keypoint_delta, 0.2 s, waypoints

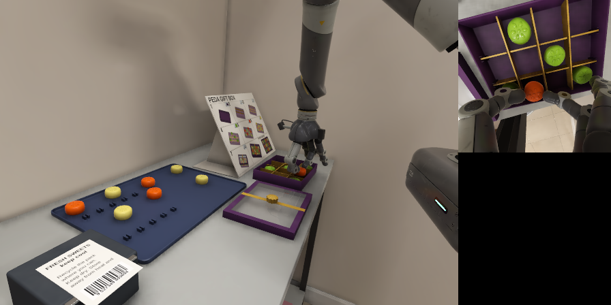R 264 290 816, 5 100 4, 73 -6 69, 30, tips 0 -29 158, 30 109 168, 0 24 160, -30 115 165. Base. Camera 1156, 2 29 96, 100 -6 0

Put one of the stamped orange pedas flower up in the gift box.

R500512499510499511489500492t500502500i500501500m500498499r500500500 B500500500
